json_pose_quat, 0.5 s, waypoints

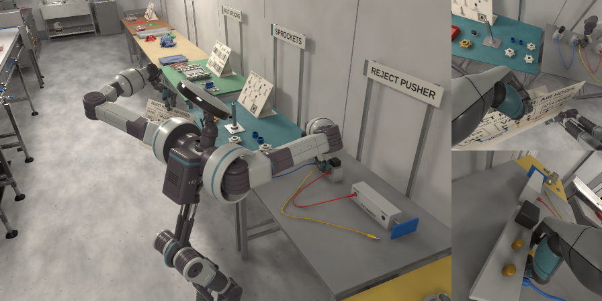R 790 -128 38, 0 9 -100, -46 -88 -8, 3, tips 21 41 132, 27 73 135, 9 55 79. L 321 643 361, -42 -57 -71, -86 1 50, 0, tips 24 -48 153, 28 -65 155, 6 -64 154. Base. Camera -732 -1092 1240, 55 66 -51, 74 -67 -6
{"right": {"position": [0.790, -0.128, 0.038], "rotation": [0.044, -0.970, 0.238, 0.009], "gripper": 0.003, "thumb": [0.021, 0.041, 0.132], "index": [0.027, 0.073, 0.135], "middle": [0.009, 0.055, 0.079]}, "left": {"position": [0.321, 0.643, 0.361], "rotation": [0.382, 0.704, -0.598, 0.028], "gripper": 0.000, "thumb": [0.024, -0.048, 0.153], "index": [0.028, -0.065, 0.155], "middle": [0.006, -0.064, 0.154]}, "base": [0.000, 0.000, 0.000]}

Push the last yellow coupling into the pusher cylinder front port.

{"right": {"position": [0.756, -0.163, 0.085], "rotation": [0.040, -0.963, 0.267, 0.008], "gripper": 0.019, "thumb": [0.024, 0.031, 0.133], "index": [0.026, 0.085, 0.135], "middle": [0.008, 0.055, 0.091]}, "left": {"position": [0.321, 0.643, 0.362], "rotation": [0.383, 0.704, -0.598, 0.027], "thumb": [0.022, -0.080, 0.138], "index": [0.029, -0.043, 0.145], "middle": [0.007, -0.054, 0.149]}}
